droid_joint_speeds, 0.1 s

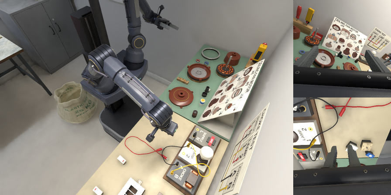R joints -7 43 -21 63 8 75 77, 590 -242 164, 1 23 -97, -100 -5 -2, 24. L joints 55 -16 -42 139 69 89 60, 237 387 282, 99 -13 -7, -9 -90 43, 110. Torso joints 455. Base. Camera 751 -560 876, -39 47 -79, 80 60 -4

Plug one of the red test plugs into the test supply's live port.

[0.77, -0.33, 0.25, 0.60, 1.03, -0.50, -0.03, 0.78, 0.00, 0.00, 0.00, 0.00, 0.00, 0.00, 0.00, 0.00, 0.000, 0.000, 0.000, 0.00]
